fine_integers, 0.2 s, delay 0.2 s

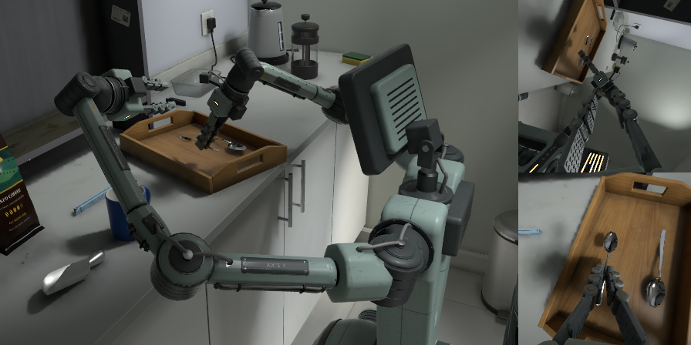R 636 -129 70, 52 2 -85, -23 -96 -16, 6. L 590 96 267, -2 -95 -31, 51 -28 82, 30. Camera -94 1061 666, 39 -81 -44, -90 -43 -1
63606,-12918,7035,-29055,4083,-8139,613,59022,9629,26707,18408,4864,-3834,3040

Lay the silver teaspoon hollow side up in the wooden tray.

64260,-13176,4016,-30453,1698,-7116,637,59027,9626,26712,18403,4867,-3831,3040
